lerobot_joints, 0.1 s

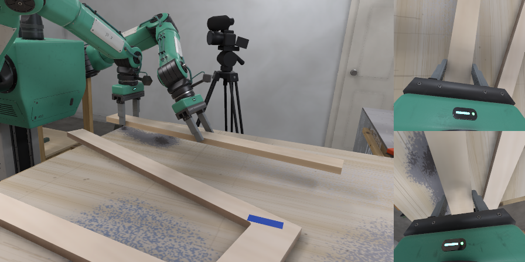R joints 129 15 -120 114 120 -61 89, 458 -10 76, 1 0 -100, -14 -99 -1, 60. L joints 115 5 -122 79 86 -52 72, 744 -49 79, 57 -8 -82, -14 -99 0, 60. Torso joints 574. Camera 1023 -912 377, -32 90 -30, 94 35 5
{"right_j1.pos": 129.1, "right_j2.pos": 14.6, "right_j3.pos": -120.0, "right_j4.pos": 113.8, "right_j5.pos": 120.3, "right_j6.pos": -61.2, "right_j7.pos": 89.3, "right_grip.pos": 54, "left_j1.pos": 115.3, "left_j2.pos": 4.6, "left_j3.pos": -121.9, "left_j4.pos": 79.4, "left_j5.pos": 86.0, "left_j6.pos": -52.0, "left_j7.pos": 72.2, "left_grip.pos": 54, "t1.pos": 573.7}

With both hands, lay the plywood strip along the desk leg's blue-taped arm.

{"right_j1.pos": 131.9, "right_j2.pos": 16.6, "right_j3.pos": -121.3, "right_j4.pos": 120.6, "right_j5.pos": 120.2, "right_j6.pos": -58.9, "right_j7.pos": 95.8, "right_grip.pos": 36, "left_j1.pos": 116.8, "left_j2.pos": 2.1, "left_j3.pos": -120.9, "left_j4.pos": 83.4, "left_j5.pos": 85.4, "left_j6.pos": -51.6, "left_j7.pos": 75.5, "left_grip.pos": 36, "t1.pos": 573.6}
